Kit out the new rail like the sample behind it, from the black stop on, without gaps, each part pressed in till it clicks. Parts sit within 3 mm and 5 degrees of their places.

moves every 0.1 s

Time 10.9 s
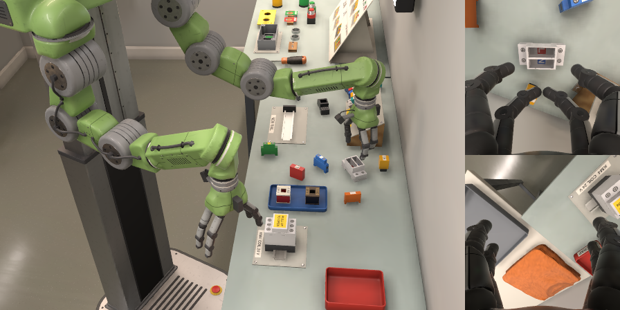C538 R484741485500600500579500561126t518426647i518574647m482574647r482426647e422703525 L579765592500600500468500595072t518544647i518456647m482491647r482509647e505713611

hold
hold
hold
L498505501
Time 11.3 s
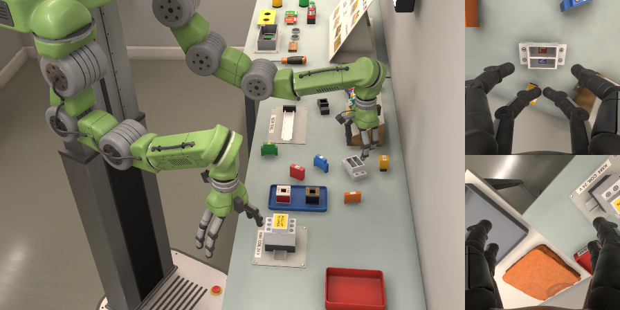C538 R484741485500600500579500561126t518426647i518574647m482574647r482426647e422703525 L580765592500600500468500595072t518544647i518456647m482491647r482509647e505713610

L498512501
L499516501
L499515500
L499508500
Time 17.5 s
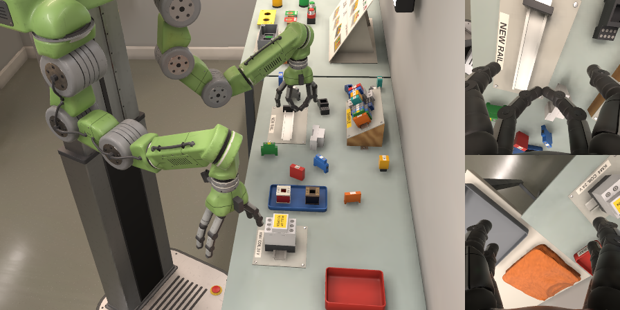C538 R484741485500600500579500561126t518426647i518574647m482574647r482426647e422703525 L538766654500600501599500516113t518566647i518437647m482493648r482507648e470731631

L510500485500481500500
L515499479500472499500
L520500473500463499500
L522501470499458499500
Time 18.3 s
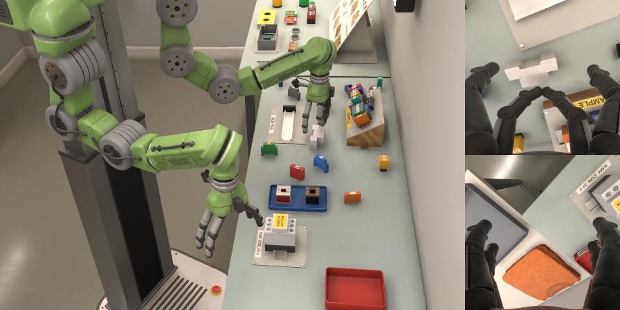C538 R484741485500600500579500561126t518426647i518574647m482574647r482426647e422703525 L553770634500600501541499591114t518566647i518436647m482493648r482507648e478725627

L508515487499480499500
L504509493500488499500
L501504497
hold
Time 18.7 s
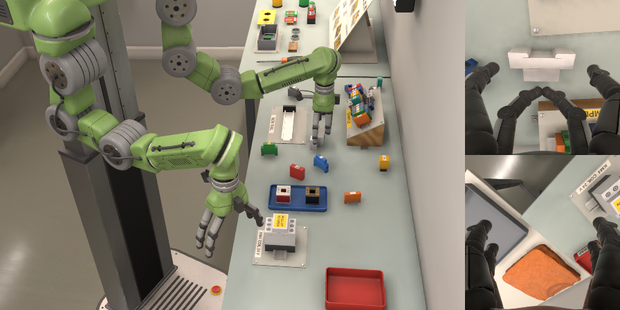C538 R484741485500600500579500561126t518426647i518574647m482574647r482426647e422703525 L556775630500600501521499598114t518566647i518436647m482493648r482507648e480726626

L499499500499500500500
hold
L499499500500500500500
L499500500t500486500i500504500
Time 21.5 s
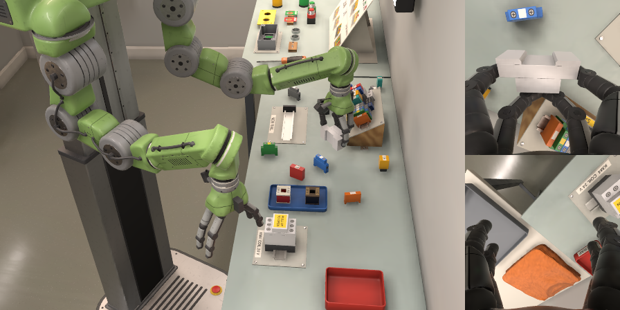C538 R484741485500600500579500561126t518426647i518574647m482574647r482426647e422703525 L565766611500600501444499583081t518543646i518446647m482495646r482504646e490716620

L514501465499457499500
L513505464499456499500
L511511464500457499500e516493484
Re501500499 L511517463500457499500e516496483
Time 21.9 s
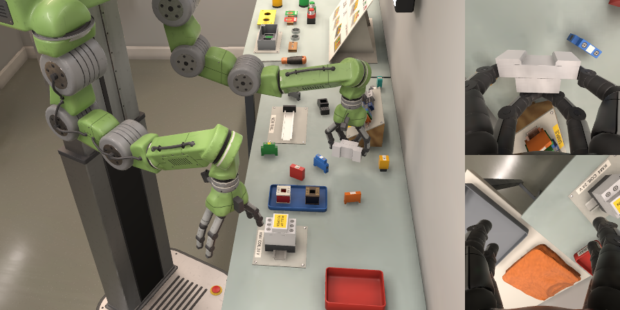C538 R484741485500600500579500561126t518426647i518574647m482574647r482426647e422703525 L571769596500600501406499534081t518543646i518446647m482495646r482504646e496711613

L511522463499459499500
L510522466499463499500
L507519472500469499500
L505513480500478499500
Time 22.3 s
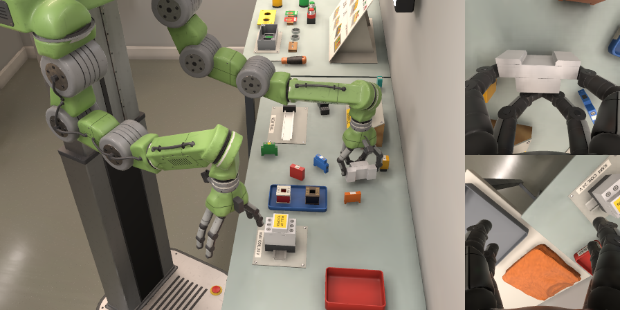C538 R484741485500600500579500561126t518426647i518574647m482574647r482426647e422703525 L576778582499600501402499481081t518543646i518446647m482495646r482504646e503708606

L502508488499487499500
L500503495499494499500
L499500499
hold
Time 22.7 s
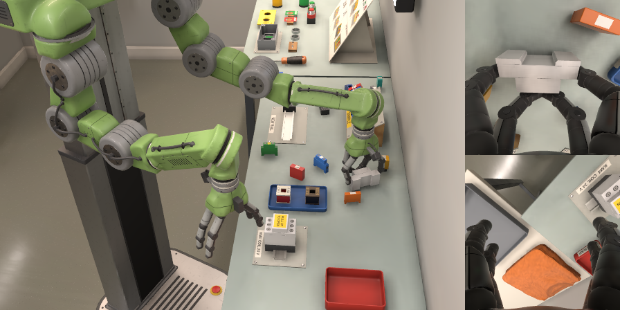C538 R484741485500600500579500561126t518426647i518574647m482574647r482426647e422703525 L577780578500600501405500469081t518543646i518446647m482495646r482504646e505708604

hold
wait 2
L499499501
L500499501
hold
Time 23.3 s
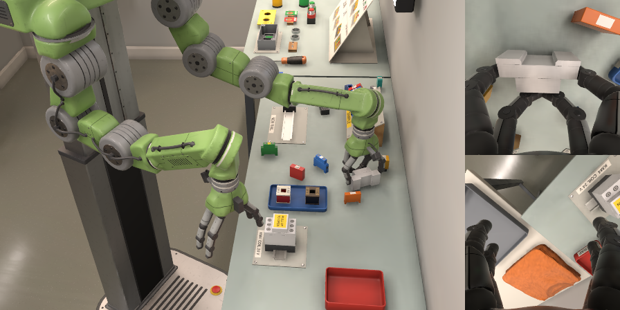C538 R484741485500600500579500561126t518426647i518574647m482574647r482426647e422703525 L577780579500600501405500469081t518543646i518446647m482495646r482504646e505708605

hold
hold
L498501501
L499503501499499499500
L499504501
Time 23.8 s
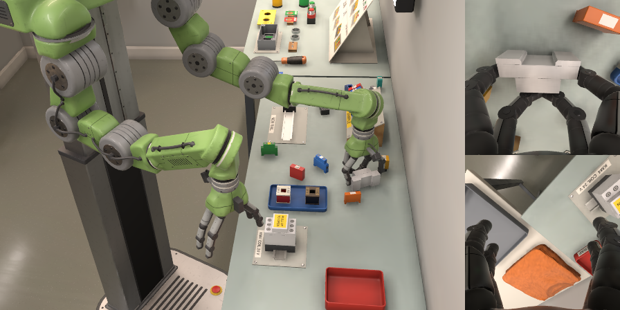C538 R484741485500600500579500561126t518426647i518574647m482574647r482426647e422703525 L577782579500600500405500469081t518543646i518446647m482495646r482504646e505708605

L499503500
hold
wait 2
Lt500511501i500492500
Lt500518499i500490500
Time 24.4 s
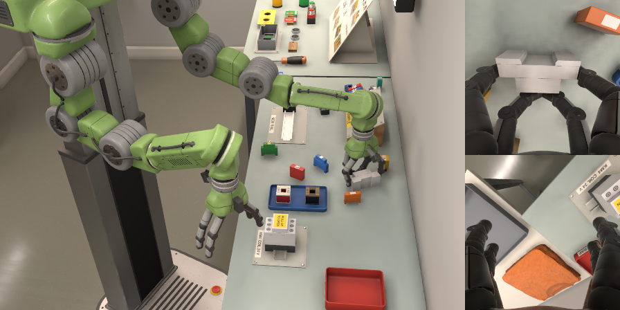C538 R484741485500600500579500561126t518426647i518574647m482574647r482426647e422703525 L577782579501600500405501469082t518544646i518446647m482495646r482504646e504709605

Lt500522497i500489499
Lt500519497i500489499
Lt500508500i500493499
Lt500502502i500497500
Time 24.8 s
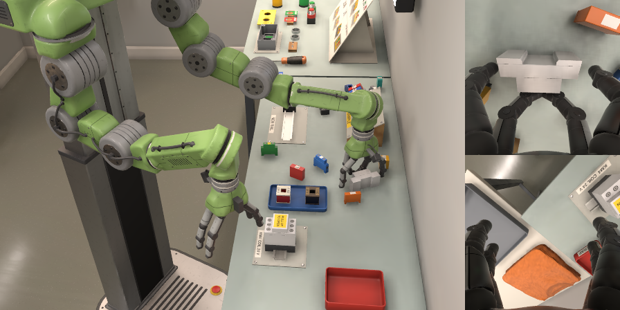C538 R484741485500600500579500561126t518426647i518574647m482574647r482426647e422703525 L577782579501600500405501469118t518568644i518434646m482495646r482504646e504709605

Lt500501502i500500501
Li500501500
hold
Li500501500
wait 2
L499493501501504500500
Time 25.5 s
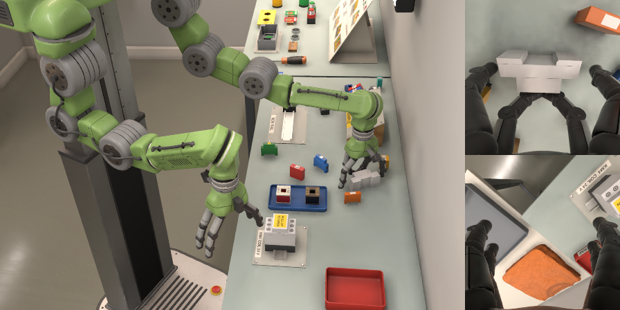C538 R484741485500600500579500561126t518426647i518574647m482574647r482426647e422703525 L577782579501600500405501469118t518569646i518434647m482495646r482504646e504709605

L500486501503509501500
L502477500505516501500
L503472500508524501500
L503476500510531501500
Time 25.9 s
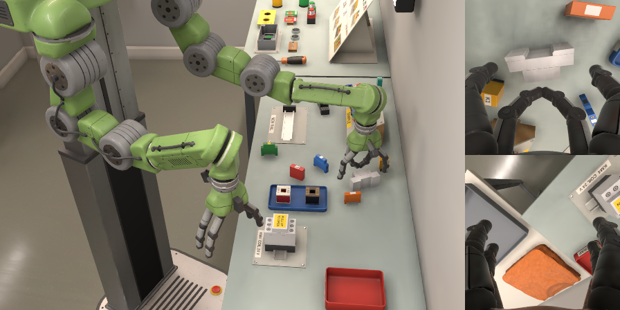C538 R484741485500600500579500561126t518426647i518574647m482574647r482426647e422703525 L578774579500600507400501491118t518569646i518434647m482495646r482504646e506705603

L503483500512537500500
L502491500513539498500
L502495498513540495500
L501498498512540494500
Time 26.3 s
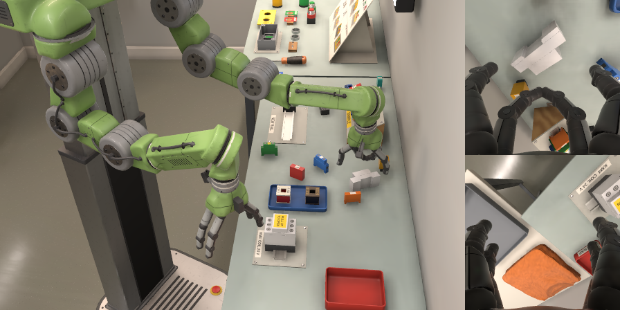C538 R484741485500600500579500561126t518426647i518574647m482574647r482426647e422703525 L580770579511597522411501545118t518569646i518434647m482495646r482504646e503707599

L501498498511540492500
L499498498509540491500
L498499499508540490500
L498499499506540488500
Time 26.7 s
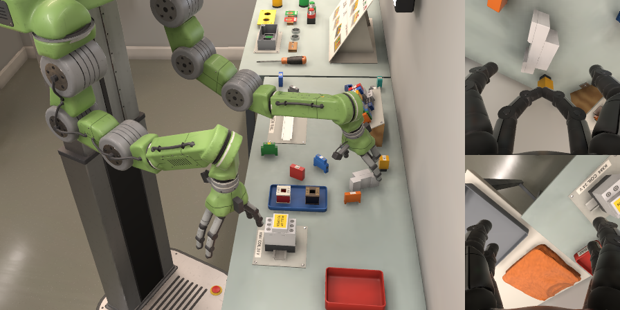C538 R484741485500600500579500561126t518426647i518574647m482574647r482426647e422703525 L581769578536591521450500587118t518569646i518434647m482495646r482504646e491717602

L498499500505540487500
L497499501503541487500
L496499501501541487500
L496499501499540487500
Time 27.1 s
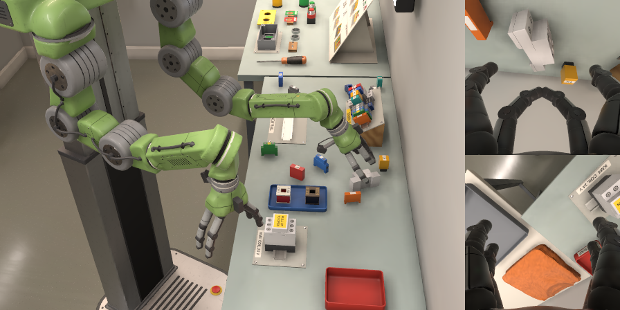C538 R484741485500600500579500561126t518426647i518574647m482574647r482426647e422703525 L581768577558582496506501600118t518569646i518434647m482495646r482504646e475727613

L496500502497541487500
L497500503495541487500
L497500504493540488500
L497500505492540490500
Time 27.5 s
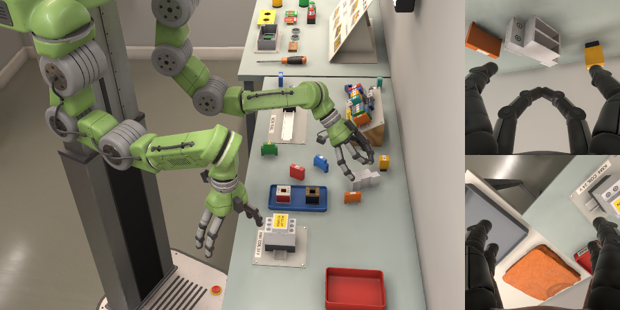C538 R484741485500600500579500561126t518426647i518574647m482574647r482426647e422703525 L580768577557569456560501580118t518569646i518434647m482495646r482504646e468731620

L498500505491539491500
L499500504491536492500
L500501504491530494500
L499503503494521497500
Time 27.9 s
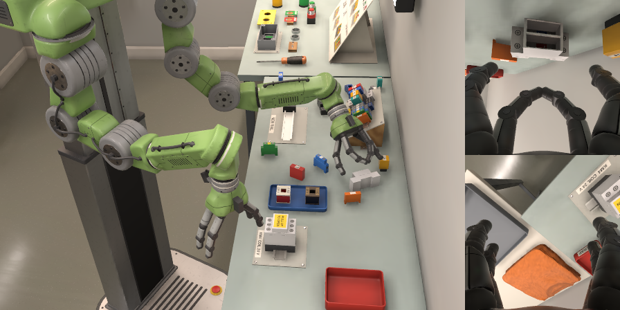C538 R484741485500600500579500561126t518426647i518574647m482574647r482426647e422703525 L579768578534556425591500541118t518569646i518434647m482495646r482504646e480730624

L499504502496513499500
L498502500498506499500
L498500500
hold
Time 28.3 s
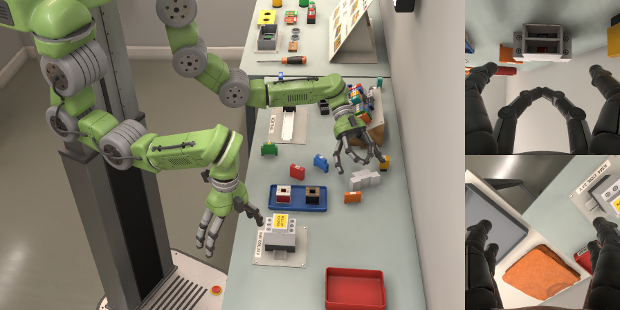C538 R484741485500600500579500561126t518426647i518574647m482574647r482426647e422703525 L579770578526553419595500530118t518569646i518434647m482495646r482504646e485728626

hold
Lt500489500i500506500
Lt500482502i500513502
Lt500482501i500513502
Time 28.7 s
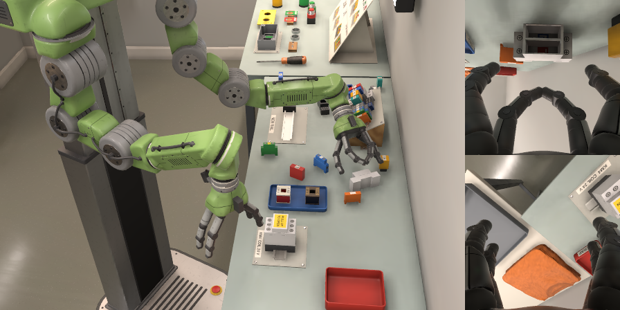C538 R484741485500600500579500561126t518426647i518574647m482574647r482426647e422703525 L578770578526553419595500530104t518559647i518439647m482495646r482504646e485728626

Lt500485500i500512501
Li500508500
Li500506499
Li500506499
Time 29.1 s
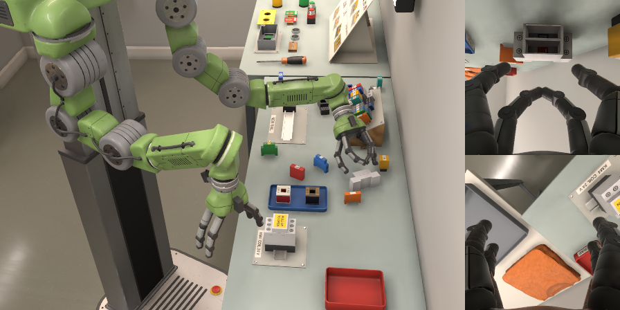C538 R484741485500600500579500561126t518426647i518574647m482574647r482426647e422703525 L578770578526553419595500530077t518545647i518452648m482495646r482504646e485728626

hold
Li500503499
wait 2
L498503500t500495500i500505500m500501500r500499500
L497508500501499500500m500499500r500501500
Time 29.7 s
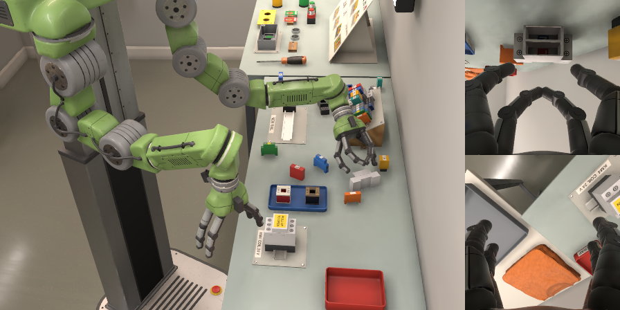C538 R484741485500600500579500561126t518426647i518574647m482574647r482426647e422703525 L578771578526553419595500530069t518542647i518458647m482494647r482506647e485728626

L498513500t500495500i500505500m500499500r500501500
L498515500500499500500t500495500i500505500
L499512500t500495500i500505500
L499508501t500495500i500505500
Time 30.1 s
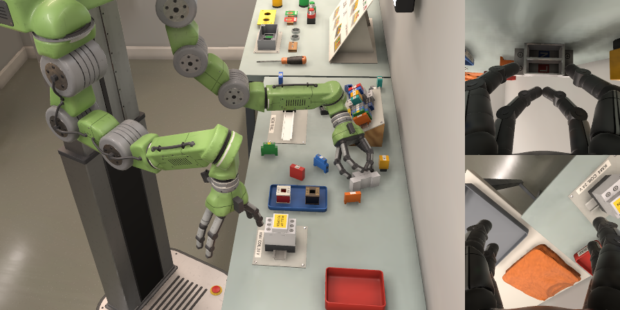C538 R484741485500600500579500561126t518426647i518574647m482574647r482426647e422703525 L578776578527553420595500531057t518536647i518463647m482493647r482507647e485729626

L499503501t500495500i500505500
L499501500t500494500i500505500
Lt500494500i500505500m500502500
Lt500499499i500501499m500501499
Lt500488496i500518495m500517491r500483491
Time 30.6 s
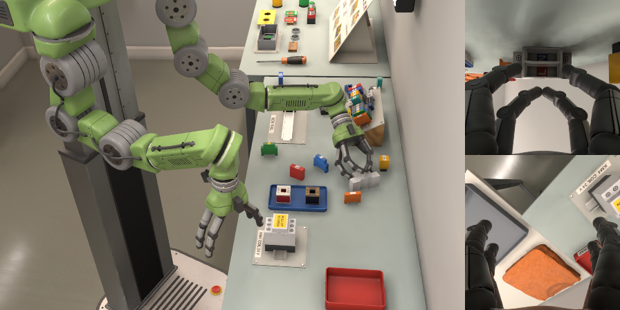C538 R484741485500600500579500561126t518426647i518574647m482574647r482426647e422703525 L578777578527553420595500532048t518531646i518467646m482494646r482506647e485729626

Lt500476491i500535487m500532479r500468479
Lt500467487i500546479m500541468r500459468
Li500545480m500540469r500460469
Lm500539470
Lr500461470
L499498500
L498493500503501501500
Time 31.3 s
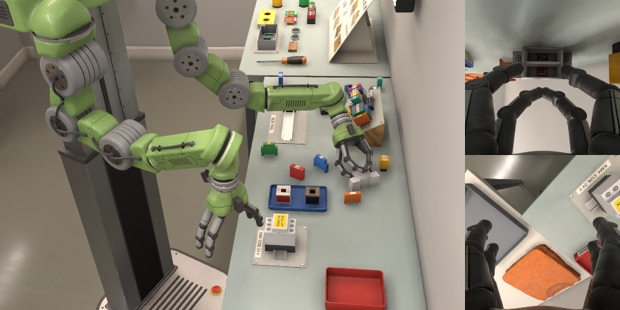C538 R484741485500600500579500561126t518426647i518574647m482574647r482426647e422703525 L578777578527554420595500531045t518530646i518469646m482496646r482505646e485729626

L498487499507503502500
L499480498514506504500
L499476498522508506500
L498482498529510507500
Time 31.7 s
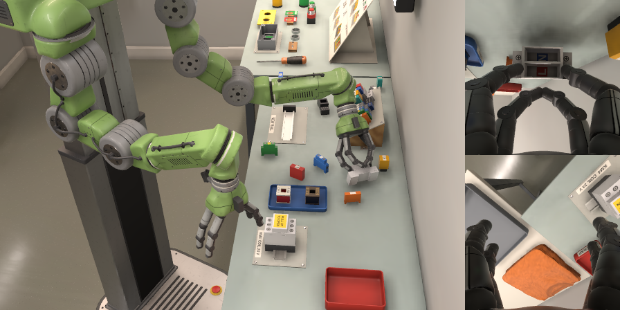C538 R484741485500600500579500561126t518426647i518574647m482574647r482426647e422703525 L577770578516573433597500523045t518530646i518469646m482496646r482505646e489726623

L497491497534512507500
L496498497537513506500
L496500497539513505500
L494502497538513503500
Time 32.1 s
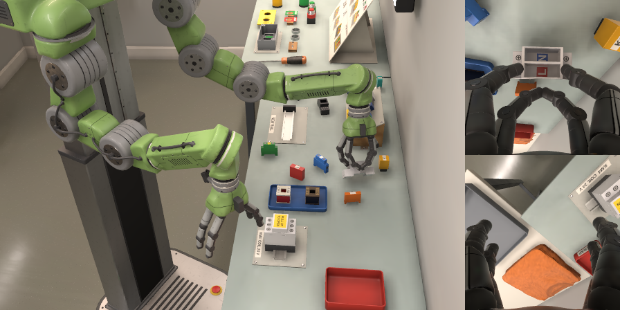C538 R484741485500600500579500561126t518426647i518574647m482574647r482426647e422703525 L576771578501597478600500505045t518530646i518469646m482496646r482505646e499716613

L493503498538513501500
L492505499538513499500
L492506500537512498500
L493509501533511497500
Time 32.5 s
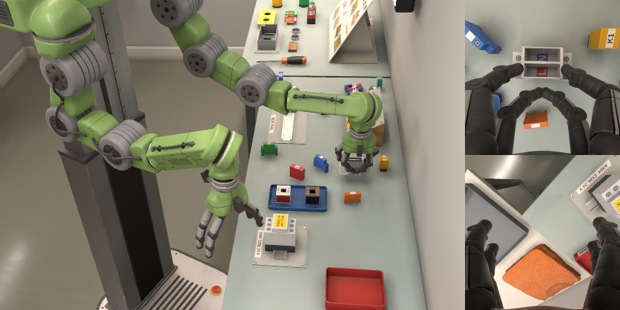C538 R484741485500600500579500561126t518426647i518574647m482574647r482426647e422703525 L573773580503596529599501488045t518530646i518469646m482496646r482505646e503711599

L494512501527509496500
L495513501519507496500
L496510502512505497500
L497505502506502499500
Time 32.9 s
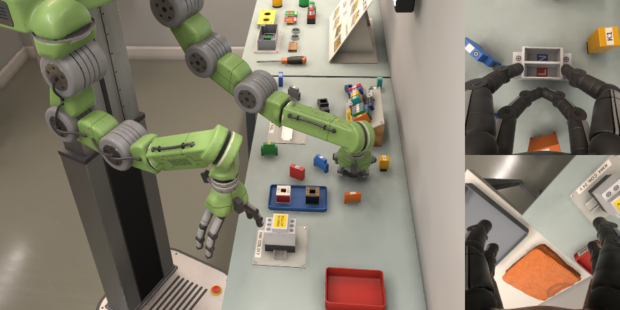C538 R484741485500600500579500561126t518426647i518574647m482574647r482426647e422703525 L572778581511585551598501479045t518530646i518469646m482496646r482505646e502711591

L498501501
hold
hold
L499502500501501499500
L499504500
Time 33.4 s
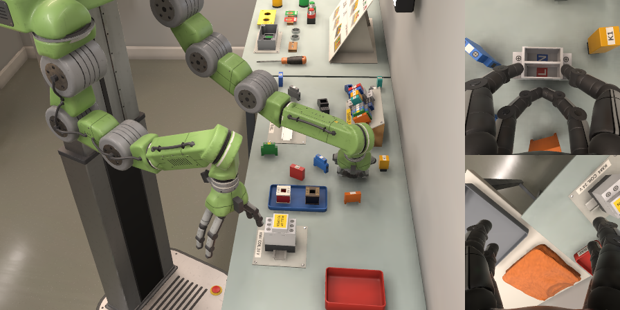C538 R484741485500600500579500561126t518426647i518574647m482574647r482426647e422703525 L572778581511585552598500479045t518530646i518469646m482496646r482505646e502711590

L499504501
L500502501
L499502501
hold
